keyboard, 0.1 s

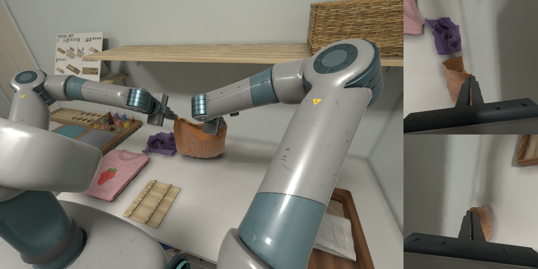R 60 410 706, 27 64 72, -24 77 -60, 3. L -157 410 792, 28 65 71, 24 -76 60, 5. Base. Camera 1533, -4 54 84, 100 7 0

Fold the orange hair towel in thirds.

R> d7 r18 s3 i3 l1 x2 L> d6 r18 s3 i3 l1 x2
